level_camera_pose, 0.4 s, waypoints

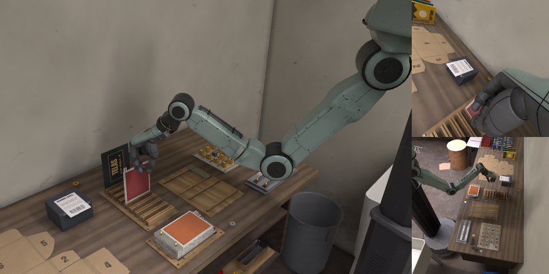R -180 695 1041, 0 100 -7, -94 3 33, 5, tips 20 44 148, 31 68 150, 8 68 149, -14 48 79. Base. Camera 899, 2 48 88, 100 -3 0
R455674510500600493406503533005t500500500i500500500m500500500r500500500 B500500500

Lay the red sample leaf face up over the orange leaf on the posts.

R446671524490599493423497563008t500498501m500501501r501500501
